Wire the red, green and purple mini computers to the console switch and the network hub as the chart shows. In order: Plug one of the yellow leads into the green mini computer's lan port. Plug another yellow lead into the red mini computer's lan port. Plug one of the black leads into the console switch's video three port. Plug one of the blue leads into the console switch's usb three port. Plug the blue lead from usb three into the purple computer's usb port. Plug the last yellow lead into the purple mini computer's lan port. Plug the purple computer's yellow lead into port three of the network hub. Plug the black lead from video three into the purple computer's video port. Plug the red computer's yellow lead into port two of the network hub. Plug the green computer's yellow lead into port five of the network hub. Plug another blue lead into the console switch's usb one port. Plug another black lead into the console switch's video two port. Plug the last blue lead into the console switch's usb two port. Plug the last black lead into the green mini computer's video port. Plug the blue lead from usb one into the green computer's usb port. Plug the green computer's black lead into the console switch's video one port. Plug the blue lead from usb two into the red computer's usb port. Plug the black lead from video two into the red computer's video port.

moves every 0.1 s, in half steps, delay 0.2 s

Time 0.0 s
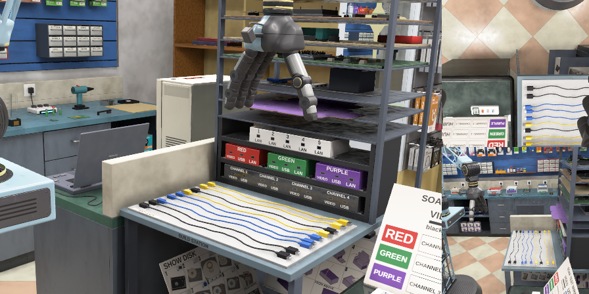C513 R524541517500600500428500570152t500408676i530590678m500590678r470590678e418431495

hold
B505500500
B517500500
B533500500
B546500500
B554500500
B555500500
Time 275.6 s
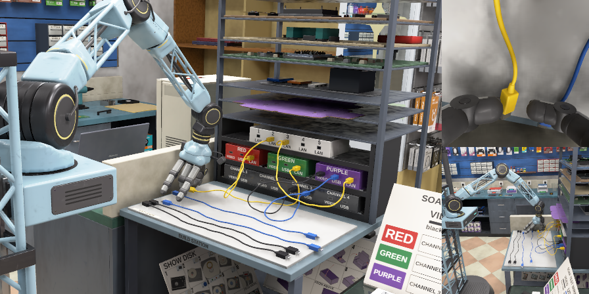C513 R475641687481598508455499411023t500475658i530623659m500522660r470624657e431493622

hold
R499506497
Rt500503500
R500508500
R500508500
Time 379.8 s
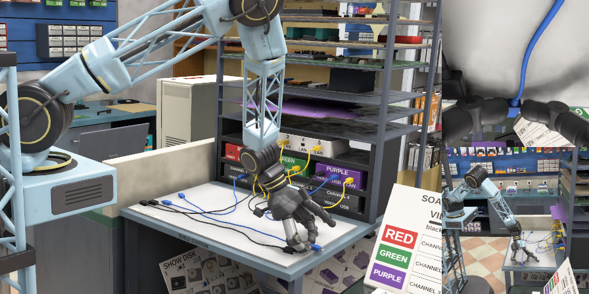C513 R562642576552584486545487588010t500481657i530615665m500515659r470610668e510485528

R468454511499490502500t500504498i500492505m500495498r500495503e472458494
R454452521497482501500i500492505m500494497r500493504e467452498
R445452532498472499500t500505498i500493504m500493497r500492505e463452501
R442456540498466499500i500492504m500492496r500493504e463454501
R446460541496464500500t500506497m500491496r500494503e464458504
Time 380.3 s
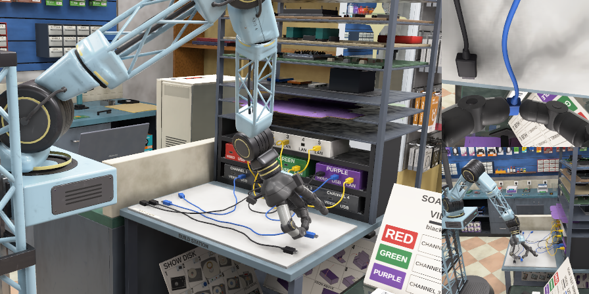C513 R554631579553584490536488592009t500482658i530607670m500514660r470605671e503473527

R446466546496464500500m500490495r500497502
R446470552497464501500t500507497m500489495r500499500
R445472560498464499500t500508496m500488494r500501500
R446474567498464499500
R446476574498464499500t500509495i500499501m500486493r500499500
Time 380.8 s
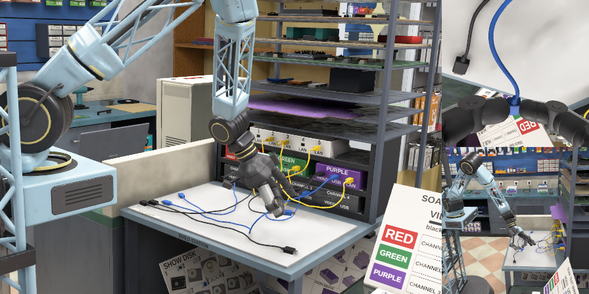C513 R540622592554584506504491599009t500482658i530600674m500514660r470599674e494464529

R444478575497464501500
R445482576498464499500t500510495i500497502m500485492r500497501
R447486576500464500500
R451490571500464500500i500496501m500485491r500497502
R454490566502464501500
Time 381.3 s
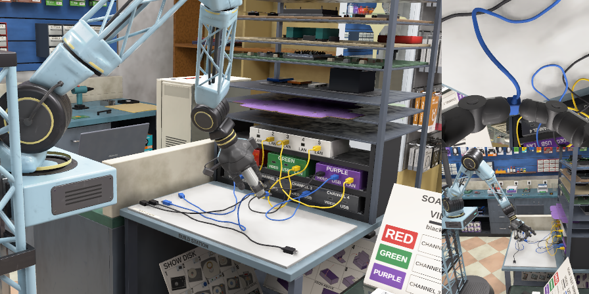C513 R525616612551583521472493596008t500483658i530598675m500514661r470598675e489460536

R457494563503464499500
R463498559504464500500
R469504554504464500500
R474506550504464500500
R480510552504464500500
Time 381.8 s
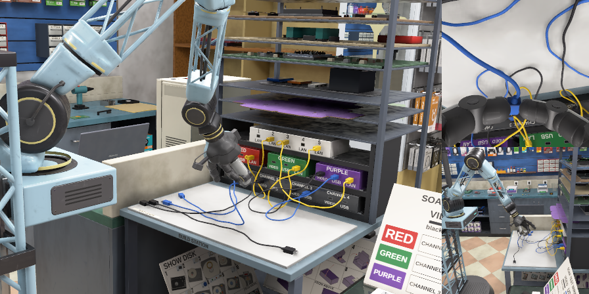C513 R514615627543583535445493583008t500483658i530595676m500514661r470595676e488461539

R490514554504464500500
R504520557504472500500
R519524563504480500500
R529528569504488500500
R536528574
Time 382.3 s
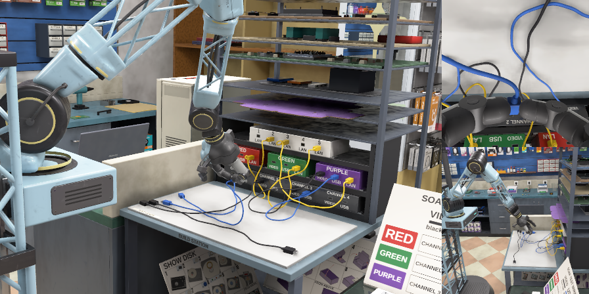C513 R511618643530581550422491562008t500483658i530595676m500514661r470595676e496470542

R543526572
R546524571
R548524565
R547522561
R546520554
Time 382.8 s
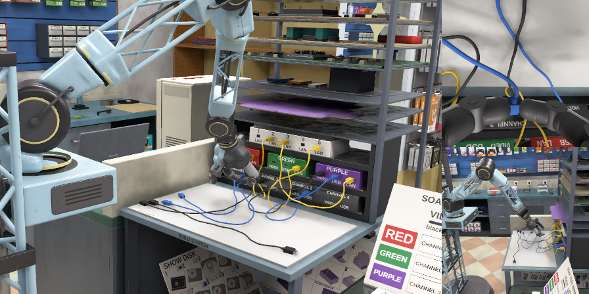C513 R521625662528581552419490558008t500483658i530595676m500514661r470595676e499480556

R545518545
R546516530
R548512520
R543514512
R533518508e504520517
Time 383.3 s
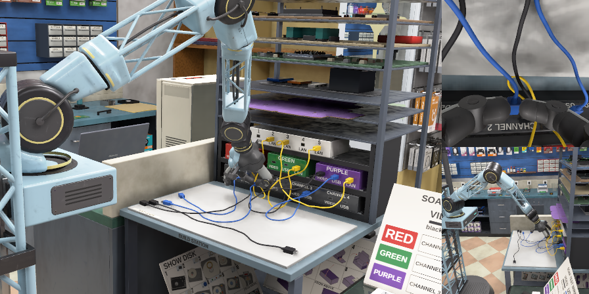C513 R533630674528581552420490559008t500483658i530595676m500514661r470595676e498486566

R518514505
hold
hold
R501500498
hold
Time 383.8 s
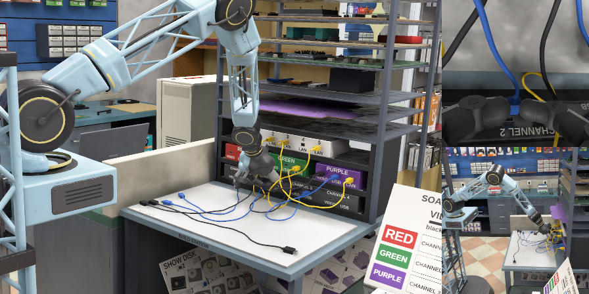C513 R539633676528581552420490559008t500483658i530595675m500514661r470595676e499489569

R500500500
hold
R501498503
R506498507502500501500
R511498511503500503500
R515498510505500504500
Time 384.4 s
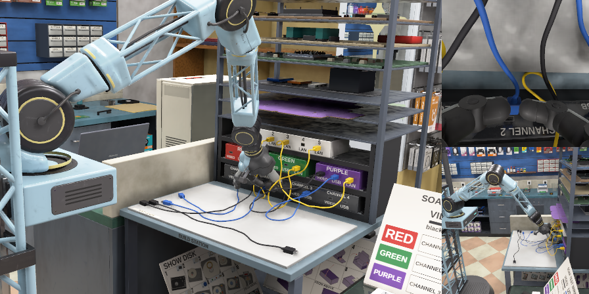C513 R539633676528580552420490559008t500483658i530595675m500514661r470595676e499489569

R511498511505498504500
R508500507
R504498506
R504498506
R505498504
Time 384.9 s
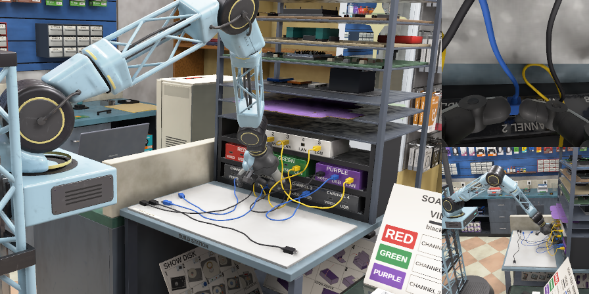C513 R542633678526580555419486558008t500483658i530595675m500514661r470595676e500491569

R505500504
R505500504
hold
hold
hold
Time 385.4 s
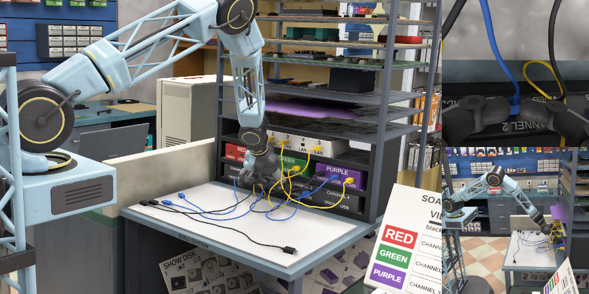C513 R543633679526580555419486558008t500483658i530595675m500514661r470595676e500491569

R504500506t500514491i500501500m500477485r500501499
R506500507500500500500t500517489m500473481
R508500507500498500500i500500501m500472481
R509500510500496500500t500518489r500499500
R511498511500494500500r500499501
R512498513
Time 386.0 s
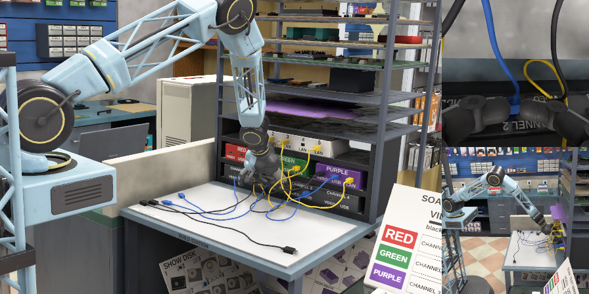C513 R543633679525580555419486557008t500483658i530596676m500514661r470596675e500491570

R512500513501496498500
R508502512
R510500512
R511500515
hold
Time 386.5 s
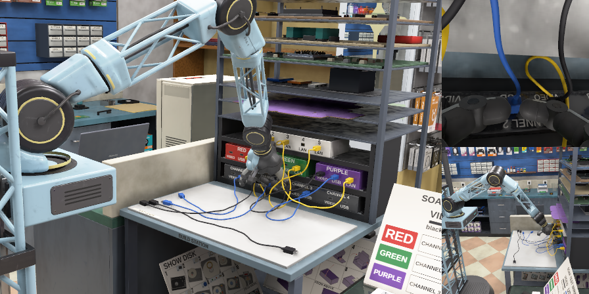C513 R544632680524579556417487554008t500483658i530595676m500515661r470596676e499491571

R512502513
hold
hold
R506500507
R499500502t500517490
